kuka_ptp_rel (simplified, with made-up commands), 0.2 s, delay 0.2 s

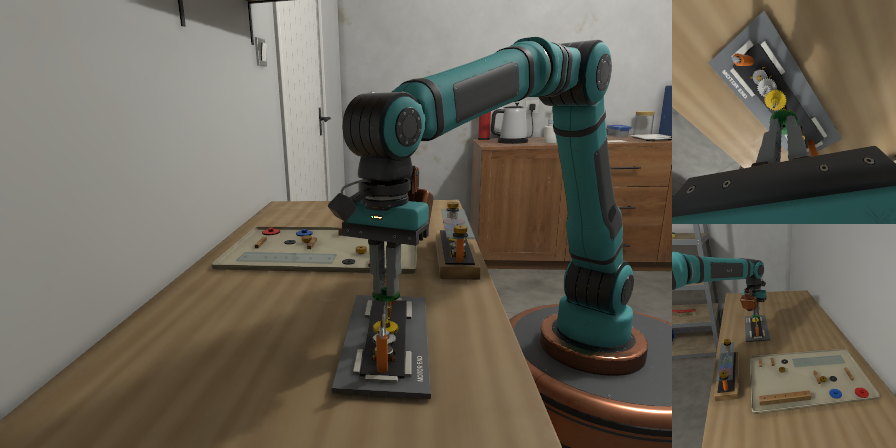R joints -34 22 79 0 79 162, 738 454 890, 0 0 -100, 79 -61 0, 10. Camera 871 1058 1160, -10 -96 -27, -99 12 -5

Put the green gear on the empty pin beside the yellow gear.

PTP_REL {A1 0.00, A2 0.04, A3 0.39, A4 0.00, A5 -0.44, A6 0.00}
GRIP(0.0)
